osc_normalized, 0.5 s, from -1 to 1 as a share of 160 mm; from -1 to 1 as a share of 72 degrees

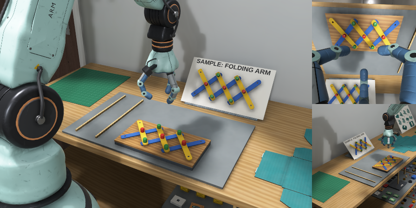R 408 -69 189, -1 0 -100, 48 88 0, 59, tips 0 -38 139, 33 19 139, -32 19 139. Base. Camera -335 -472 618, 76 44 -47, 49 -87 -1

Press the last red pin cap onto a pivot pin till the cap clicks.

done
